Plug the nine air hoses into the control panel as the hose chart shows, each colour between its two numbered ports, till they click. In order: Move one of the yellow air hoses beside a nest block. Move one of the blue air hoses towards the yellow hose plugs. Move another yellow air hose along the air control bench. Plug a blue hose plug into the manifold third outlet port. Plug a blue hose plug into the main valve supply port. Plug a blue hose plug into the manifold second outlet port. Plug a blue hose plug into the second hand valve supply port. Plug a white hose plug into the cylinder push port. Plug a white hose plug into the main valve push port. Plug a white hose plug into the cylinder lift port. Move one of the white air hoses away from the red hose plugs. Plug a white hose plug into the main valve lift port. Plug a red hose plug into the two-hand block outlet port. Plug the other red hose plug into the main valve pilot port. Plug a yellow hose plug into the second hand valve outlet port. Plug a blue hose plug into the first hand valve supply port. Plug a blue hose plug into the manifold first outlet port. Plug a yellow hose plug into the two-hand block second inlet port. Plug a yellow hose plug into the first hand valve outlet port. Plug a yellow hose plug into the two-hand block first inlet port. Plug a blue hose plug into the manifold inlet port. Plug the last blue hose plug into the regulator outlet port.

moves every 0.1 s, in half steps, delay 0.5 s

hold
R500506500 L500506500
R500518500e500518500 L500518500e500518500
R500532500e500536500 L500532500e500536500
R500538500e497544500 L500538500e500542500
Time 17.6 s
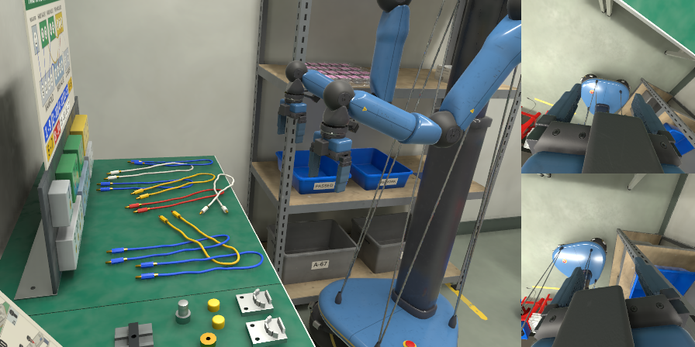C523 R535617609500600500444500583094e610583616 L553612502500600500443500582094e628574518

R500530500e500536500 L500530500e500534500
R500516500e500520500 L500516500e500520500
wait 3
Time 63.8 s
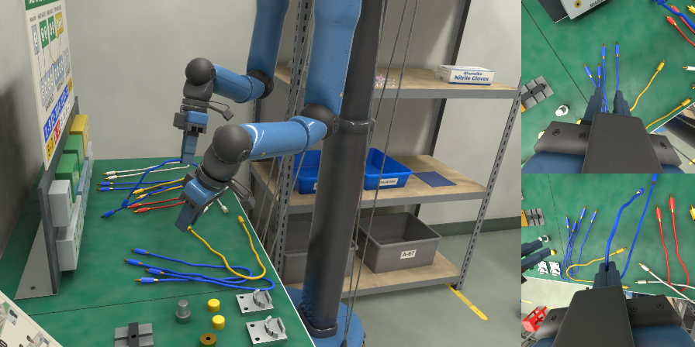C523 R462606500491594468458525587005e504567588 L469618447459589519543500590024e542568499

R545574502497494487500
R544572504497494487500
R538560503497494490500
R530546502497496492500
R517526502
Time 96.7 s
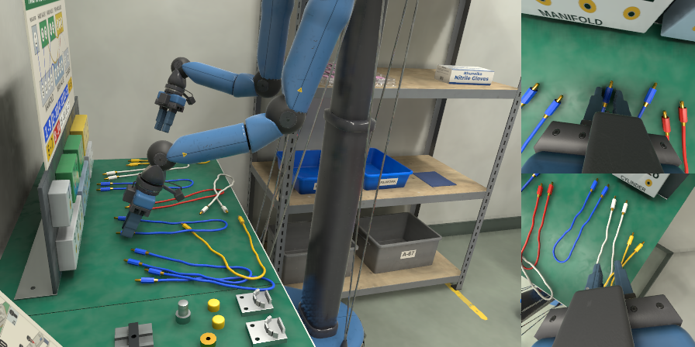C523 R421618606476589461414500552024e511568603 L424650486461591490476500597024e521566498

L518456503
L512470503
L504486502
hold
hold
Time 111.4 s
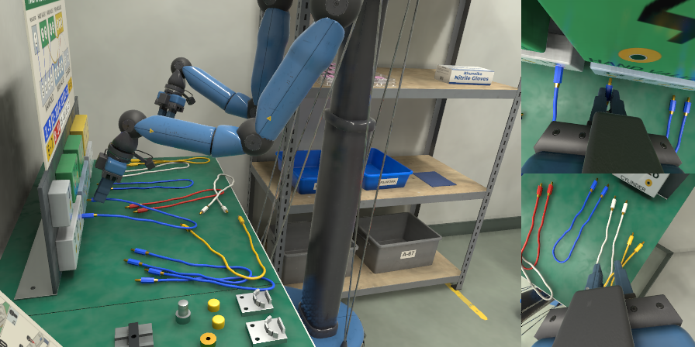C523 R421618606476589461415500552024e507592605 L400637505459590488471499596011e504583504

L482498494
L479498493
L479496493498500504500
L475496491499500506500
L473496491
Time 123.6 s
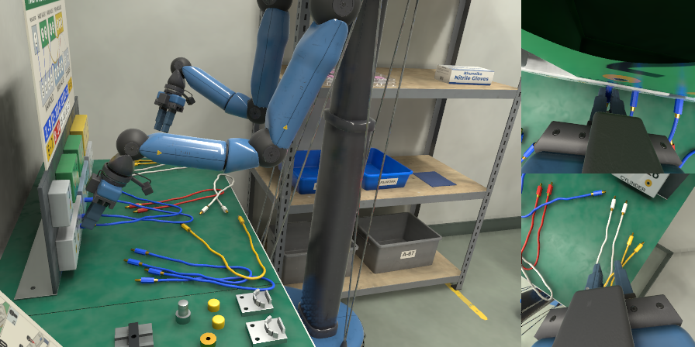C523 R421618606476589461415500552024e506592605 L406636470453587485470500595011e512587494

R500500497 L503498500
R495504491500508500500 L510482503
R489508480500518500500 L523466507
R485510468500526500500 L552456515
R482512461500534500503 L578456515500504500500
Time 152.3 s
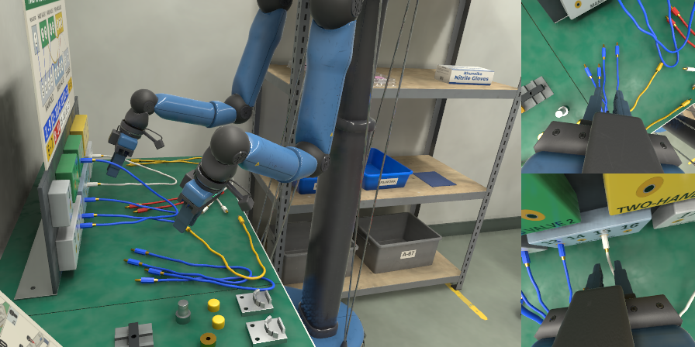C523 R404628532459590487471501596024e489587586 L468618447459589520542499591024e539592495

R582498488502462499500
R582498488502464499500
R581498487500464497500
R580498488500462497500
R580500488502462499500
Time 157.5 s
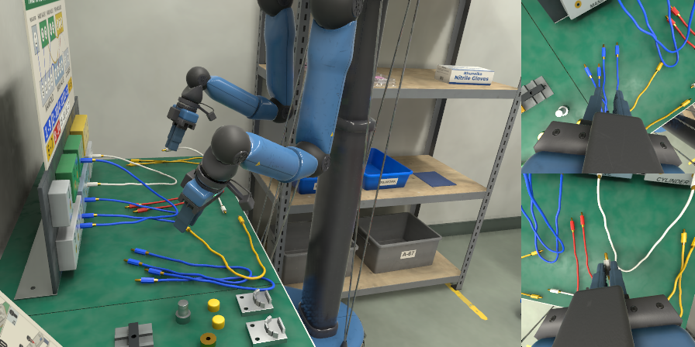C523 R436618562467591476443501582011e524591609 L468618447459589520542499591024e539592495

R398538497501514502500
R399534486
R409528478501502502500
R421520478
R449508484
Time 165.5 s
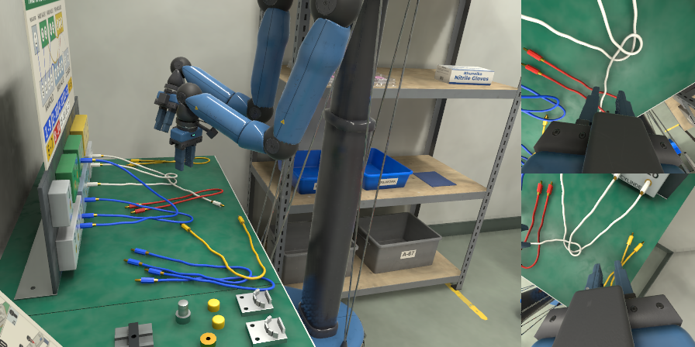C523 R421618606477589461415500552024e506592605 L450631556493600505555500584032e521589513

L494532502
L494524502
L497512502
hold
L502500499
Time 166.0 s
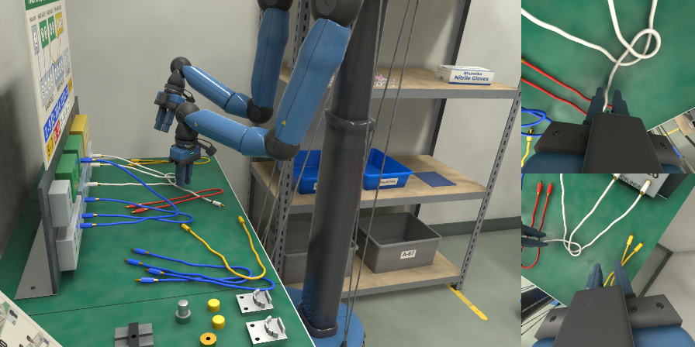C523 R421618606477589461415500552024e506592605 L449646556493600505552500586019e522589512

L502500499500500500481
hold
hold
hold
hold
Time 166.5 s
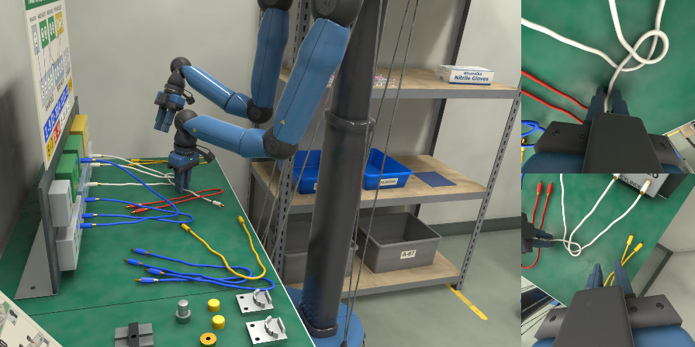C523 R421618606477589461415500552024e506592605 L448650556493600505552500586019e521589513

hold
L500498500
L500492500
L500484500501500502500
L498474501505500506500
L497462502507500512500
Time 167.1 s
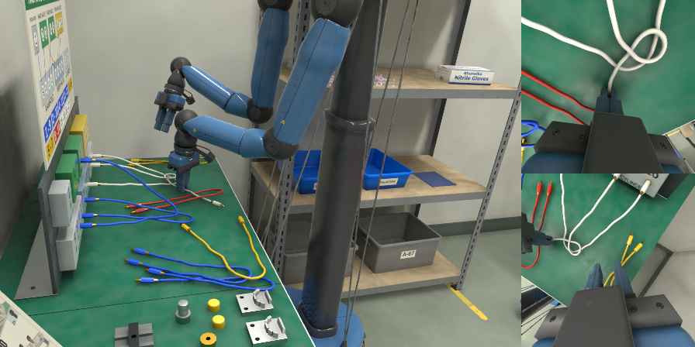C523 R421618606477589461415500552024e506592605 L448650556493600505552500586005e521589513

L497446505511500520500
L495434507516500526500
L495428507518500529500
L495428507518500529500
L494430505518500529500
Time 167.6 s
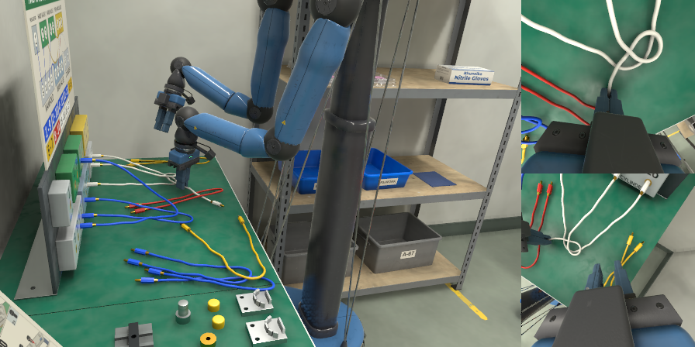C523 R421618606477589461415500552024e506592605 L448647556491599506552499586005e522589512

L495432504518500529500
L494434502518500529500
L494436502516500530500
L496436501516500530500
L497438502518500529500
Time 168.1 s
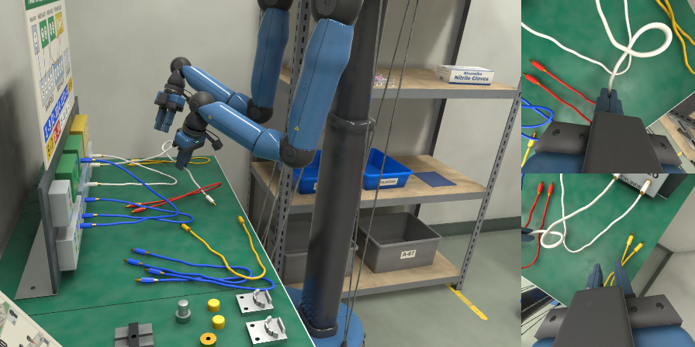C523 R421618606477589461415500552024e506592605 L446629558468592520552500586005e533591506

L498450501516500523500
L498466501511500517500
L498482501505500509500
hold
hold
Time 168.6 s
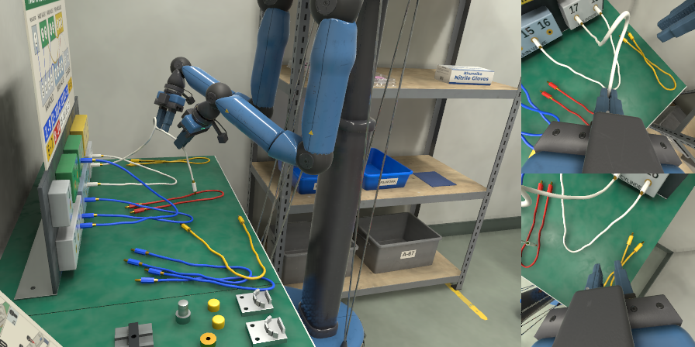C523 R421618606477589461415500552024e506592605 L445611559444575534552500585005e543592500

hold
hold
hold
hold
hold
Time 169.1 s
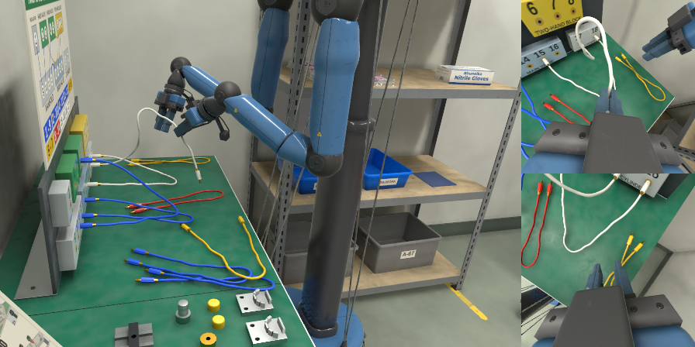C523 R421618606477589461415500552024e506592605 L445603559435564540552500585005e548592497

hold
hold
hold
hold
L502502499498504497500
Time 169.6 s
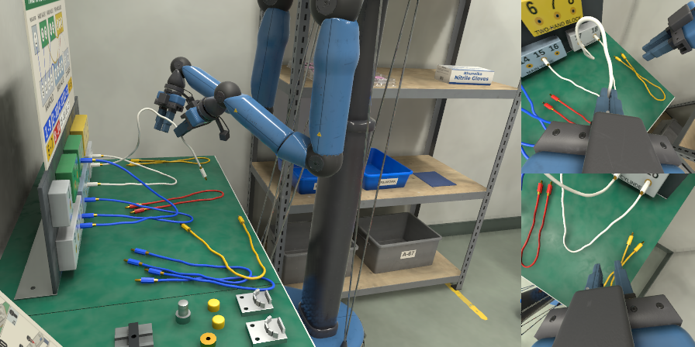C523 R421618606477589461415500552024e506592605 L445603559435564540552500585005e548592497

L503506500494510489500
L504510502489516483500
L508512504485520481500
L510512503484522480500
L510510503484524480500
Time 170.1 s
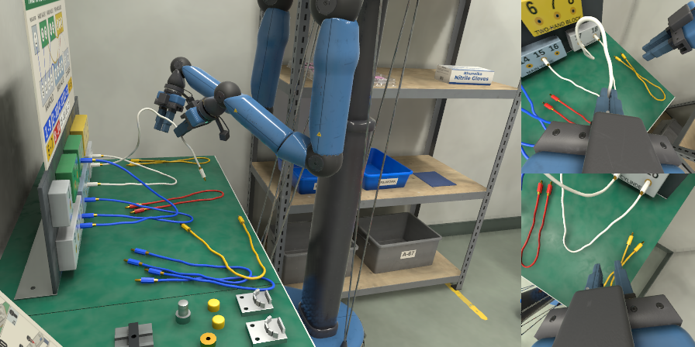C523 R421618606477589461415500552024e506592605 L445603559435564540552500585005e548592497

L510512503482524481500
L507512502481522482500
L507512502481522482500
L510512503479522483500
L510512503479522483500
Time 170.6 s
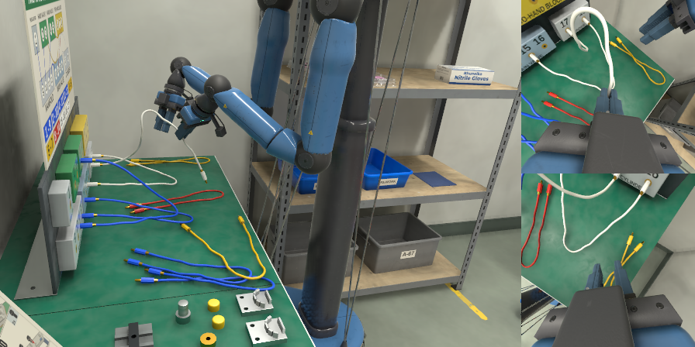C523 R421618606477589461415500552024e506592605 L446606559451577541564500576005e540592501

L510516503478522485500
L512532503479524486500
L517550505480524488500
L517562505483520491500
L518568503485518494500
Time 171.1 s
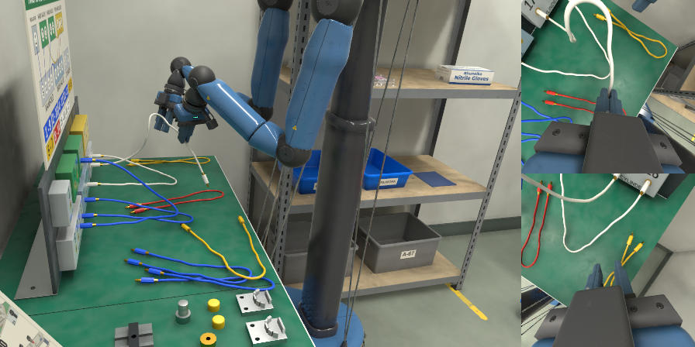C523 R421618606477589461415500552024e506592605 L448609560474590534580500561005e528591507

L519570505489518496500
L518570503489516496500
L518570503489516496500
L518568503489516496500
L515558503490514497500
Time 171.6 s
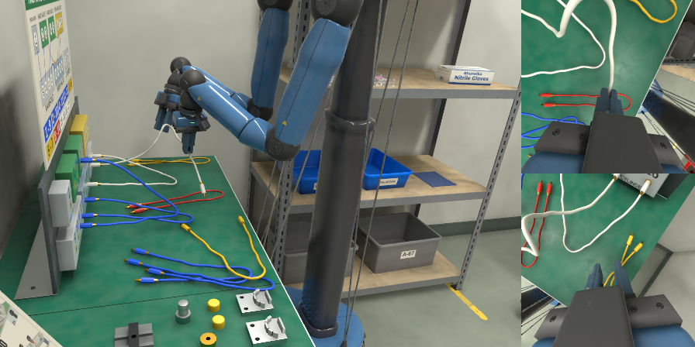C523 R421618606477589461415500552024e506592605 L452620561492598519591499542005e522589512

L512544503493510501500
L507522502496506501500
L503506500
hold
hold
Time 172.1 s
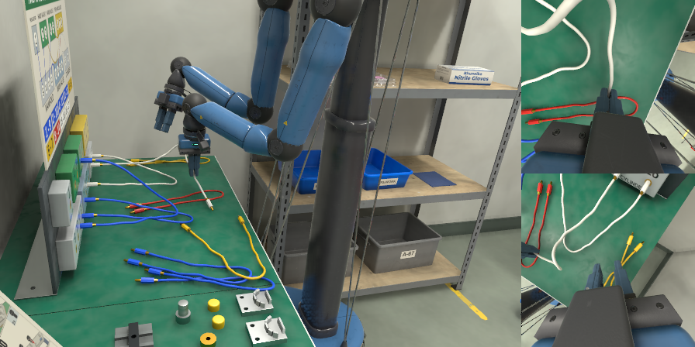C523 R421618606477589461415500552024e506592605 L457640562499600509596499527005e524589513

hold
R513500482500492500500 L500498500500500500519
R530500461500484500503 L500496500
R545498438500474500500 L502478499
R556498422500468500500 L502456493500498500500
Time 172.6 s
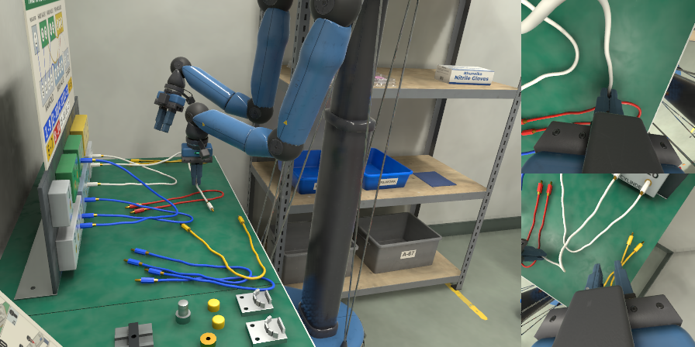C523 R421618606477589461415500552024e506592605 L459646563499600505598500522005e524589513

R560500414502466499500 L504444466503492500500
R561500413502464499500 L504442438506486501500
R563500412500464500500 L508454417510482503500
R563498412500464500503 L509470406510478503500
R561498413500464500500 L510480400510478503500
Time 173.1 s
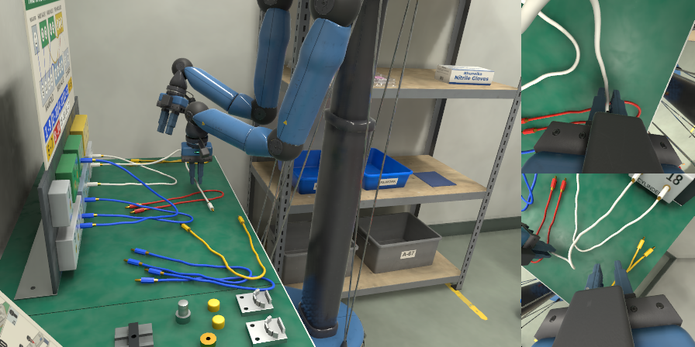C523 R427618598481589459409500542024e511592603 L459644563499600505598500522021e524589513

R562500415500464500500 L509484399508478504500
R561500413500464500500 L509486399508476504500
R560498414499464498500 L509488399508476504500
R560498414499464498500 L510488397508478507500
R560502414500466500504 L510488397508478507500
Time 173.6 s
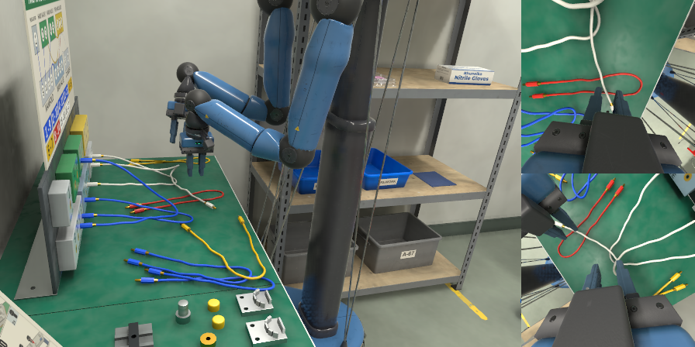C523 R444618574496590457400500509030e521592604 L460631545496599512594500535024e532591505

R559512417500466500500 L510488397507476505500
R553524425499470498500 L509488396507476505500
R531544452499480498500 L508488397506476508500
R511558481 L508488397506476508500
R502544496 L509488399505476506500
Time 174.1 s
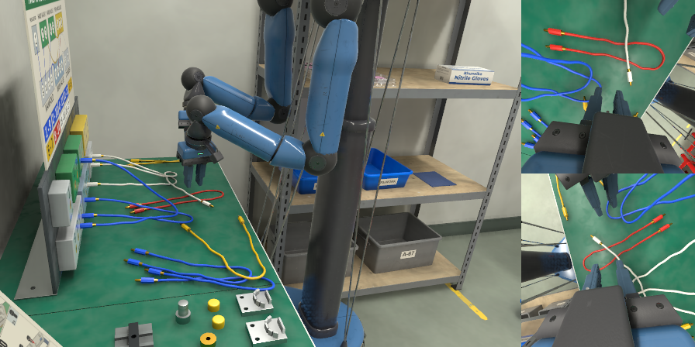C523 R460618550510591459403500475030e521592608 L463627518488597519584499554024e546592500

R500520500 L510486397505476506500
L509486396505476509500
R500500500 L508488394505476509500
L508488394505476509500
L509486399505478509500
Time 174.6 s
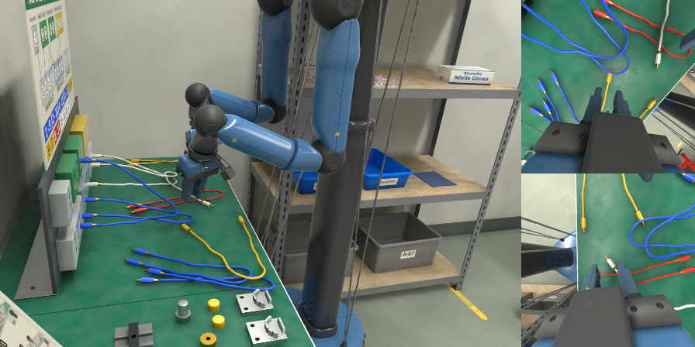C523 R471627535519591463411500455034e518592608 L465623489477595523570499572024e550592502

L508490417502482506500
L506494439501486504500
L504496469
L501498492
hold
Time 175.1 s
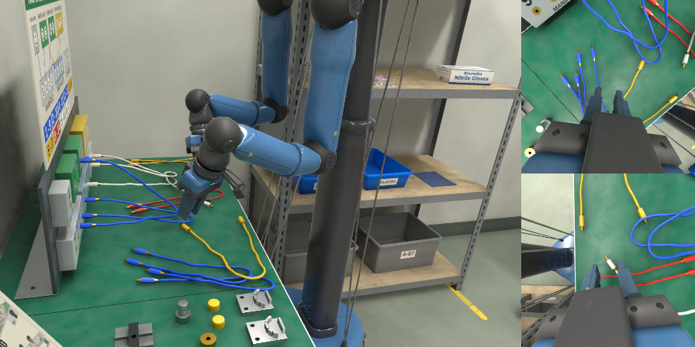C523 R471630535519591462411500455034e519592609 L467620461465591522552499585024e543592500

hold
R498506501500492500490
R497514502501482502500
R495522504501474502500
R495530504500468500500
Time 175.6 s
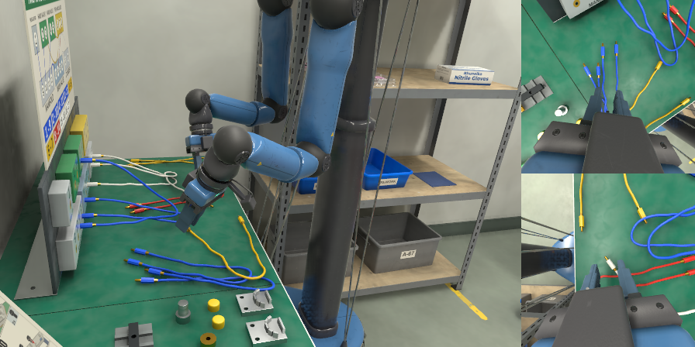C523 R471630535519591462411500455034e519592609 L469618448459589520543499590024e539592495

R492532503500464500500
R494530505501464502500
R494528505501466502500
R497528502501470502500
R502532499501482502500
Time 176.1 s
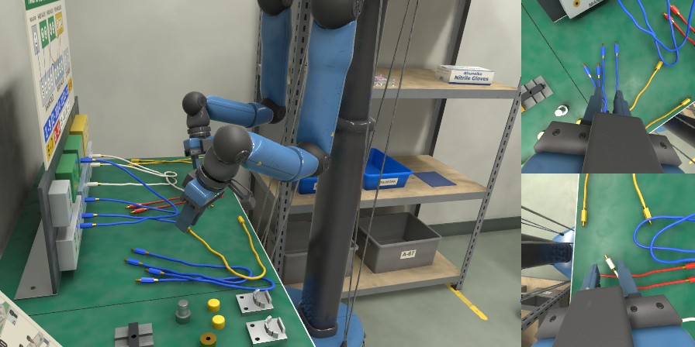C523 R471633535523591465417500444030e517592607 L469618448459589520543500590024e539592495

R506536495
R506536495
R508532497500500500500
R506518498
R502506499
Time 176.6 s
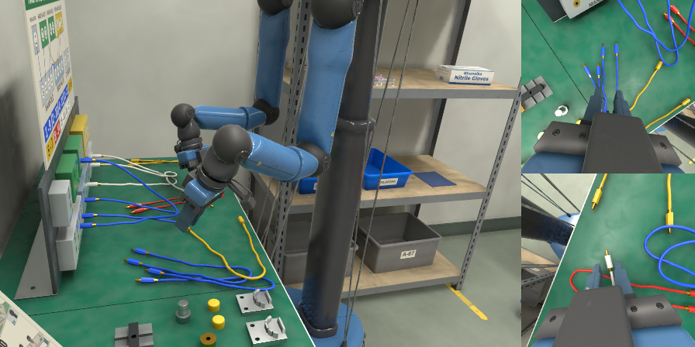C523 R469641536532591475439500421024e511592602 L469618448459589520543500590024e539592495

R500500500
R500498500500500500476
hold
hold
R500500500
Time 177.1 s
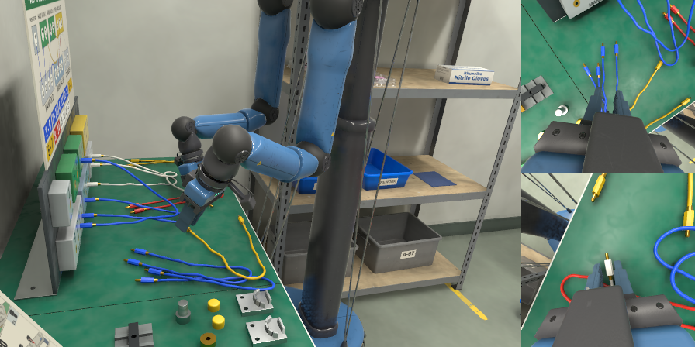C523 R471650535533591476441500419024e511592602 L469618448459589520543500590024e539592495

hold
hold
R500496500
R500476500
R498454501500504500500
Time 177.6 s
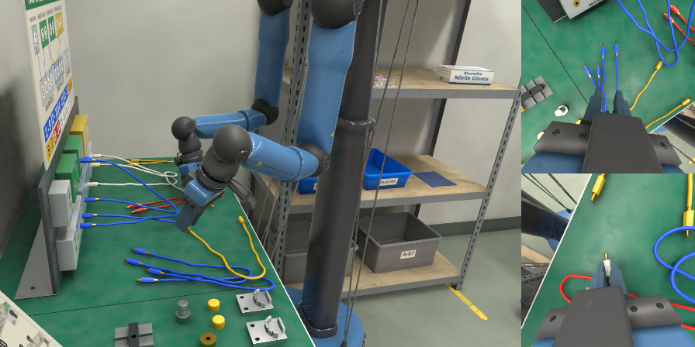C523 R471650535533591476441500419012e511592602 L469618448459589520543500590024e539592495

R491444507500516500500
R486448511500526500500
R490468510500518500500
R498490504500506500500
hold
R499500498
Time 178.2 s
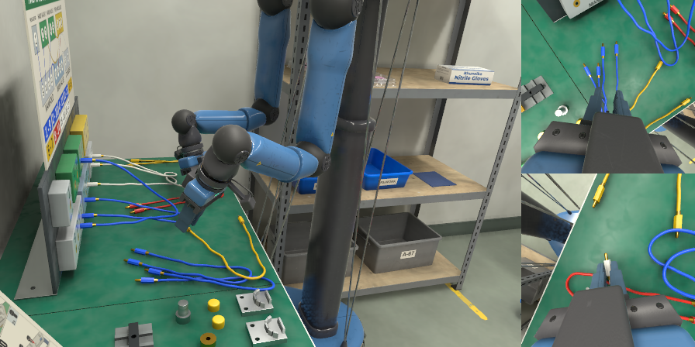C523 R470643535532591475439500421012e511592602 L469618448459589520543500590024e539592495

hold
hold
hold
R491486507500516500500
R481472515500532500500
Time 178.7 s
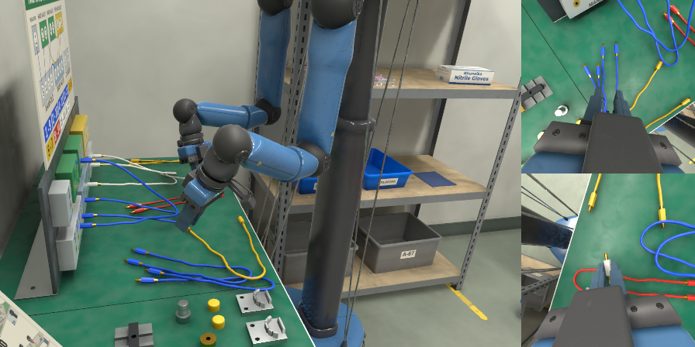C523 R468638537529591472431500428012e513592604 L469618448459589520543500590024e539592495

R478468517500536500500
R480470516500536500500
R480468516500538500500
R480468516499538498500
R480470516499536498500
R478470517500536500500
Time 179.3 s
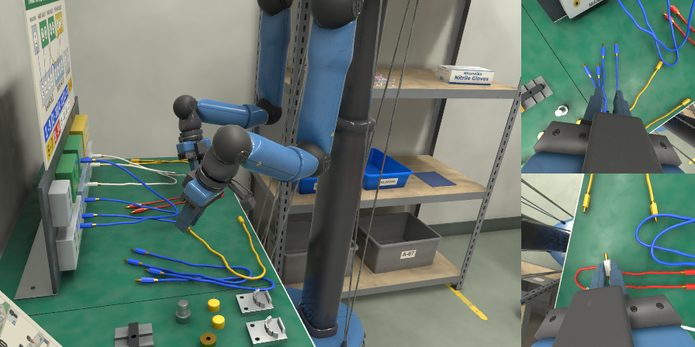C523 R466634538525591468423500437012e514592605 L469618448459589520543500590024e539592495

R478468517500536500500
R480468516500536500500
R478470515500538500500
R476474514500538500500
R469478512500536500500
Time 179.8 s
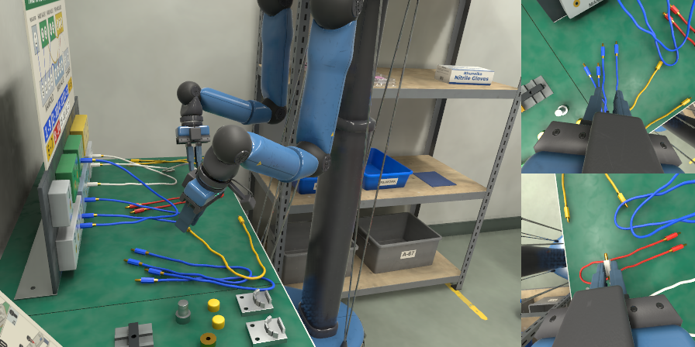C523 R460626543513591461405500468012e518592607 L469618448459589520543500590024e539592495

R463482509500536500500
R457490504500538500500
R452496500500538500500
R448502498501536502500
R442504495501536502500
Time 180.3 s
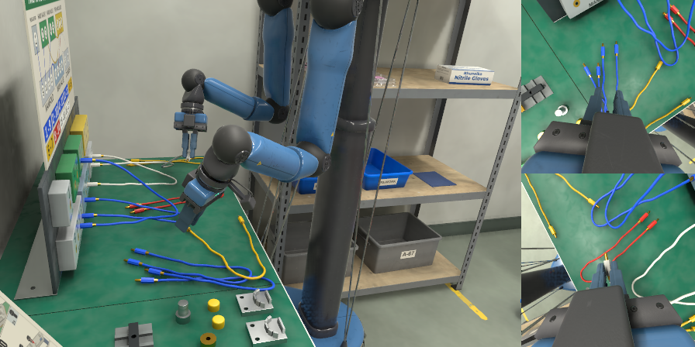C523 R454618548499591458400500503012e521592608 L469618448459589520543500590024e539592495

R441506493500536500500
R439508494500536500500
R439508494498538501500
R439506494498538501500
R439506494501536502500
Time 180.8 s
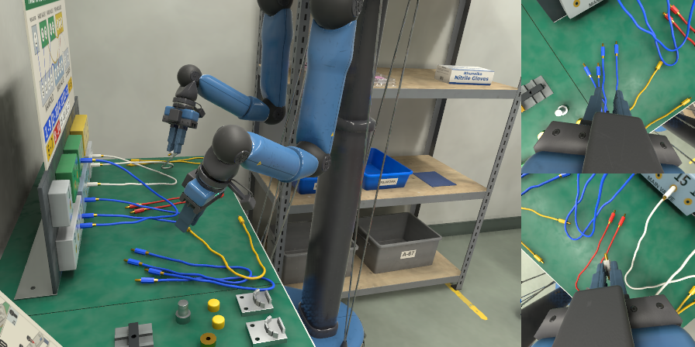C523 R442616548485591462407500538012e516592605 L469618448459589520543500590024e539592495

R439506494501536502500
R441506493500538500500
R441508493500538500500
R441508493500536500500
R439512494500536500500
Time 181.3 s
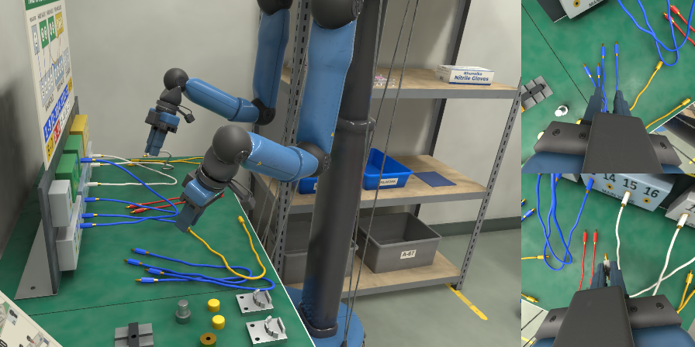C523 R425618547472591469426501568012e507592601 L469618448459589520543500590024e539592495

R438536493501530502500
R438560490500522503500
R446568487498512501500
R456562489
R471538492
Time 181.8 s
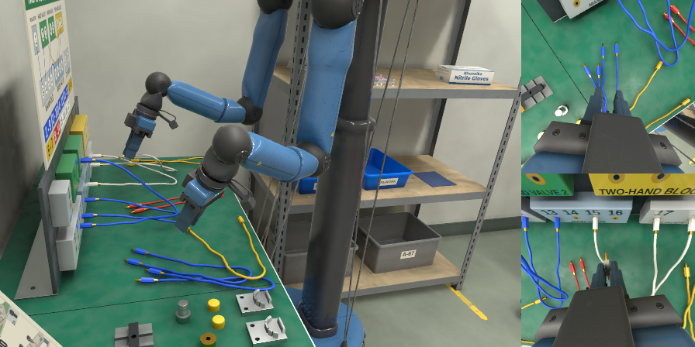C523 R408620545463591481455500589012e496590594 L469618448459589520543500590024e539592495

R485512494
R496500498
R500500500
hold
hold
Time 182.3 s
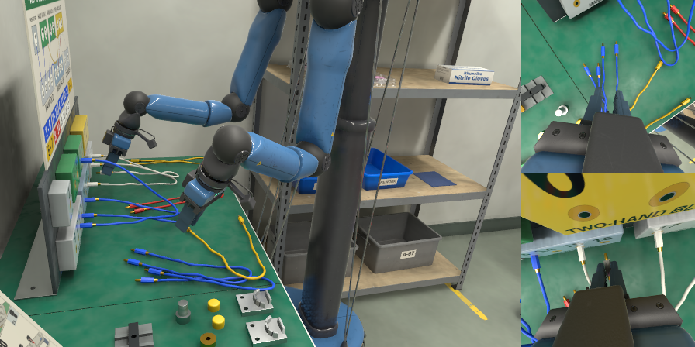C523 R392635542460591488471500596012e485587588 L469618448459589520543500590024e539592495

hold
hold
R497498500502502499500
R493500498
R489500496502502499500
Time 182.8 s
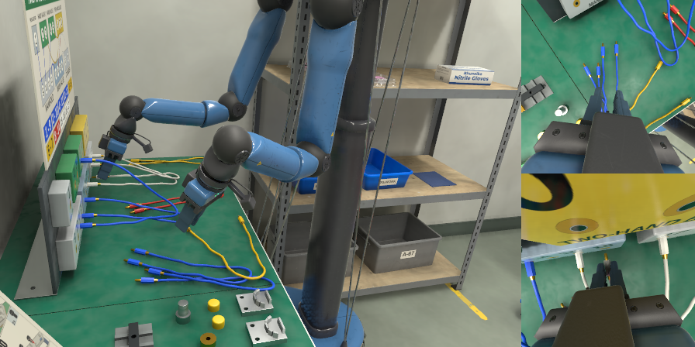C523 R390637541460591487471500596012e484586587 L469618448459589520543500590024e539592495

R489500496
R490498497
R488498497
R486498496498500501500
R483498495
R479498493
